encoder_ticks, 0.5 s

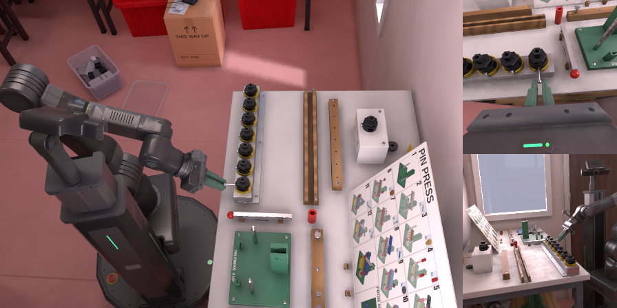R joints 106 -11 119 5 27 -6, -90 -321 47, -16 -69 -71, -98 22 0, 9. Torso joints 177. Base. Camera -758 -384 1155, 57 1 -82, -13 -99 -11
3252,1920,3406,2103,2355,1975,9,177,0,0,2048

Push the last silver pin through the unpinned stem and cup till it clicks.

3250,1964,3377,2103,2341,1977,24,177,0,0,2048
